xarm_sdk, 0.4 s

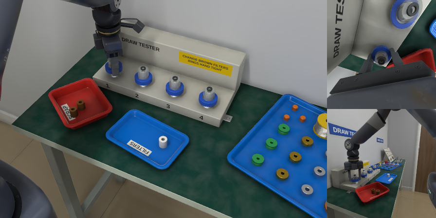R 608 110 63, 1 0 -100, -66 -75 -1, 49. Base. Camera -19 -460 722, 60 37 -71, 53 -85 0
arm.set_servo_cartesian([607.7, 110.2, 63.1, -179.7, -0.2, -41.1])
arm.set_gripper_position(381)
base.move(0.0, 0.0, 0.0)

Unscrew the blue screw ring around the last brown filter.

arm.set_servo_cartesian([607.6, 110.3, 65.7, -179.9, -0.5, -1.9])
arm.set_gripper_position(343)
base.move(0.0, -0.1, 0.0)
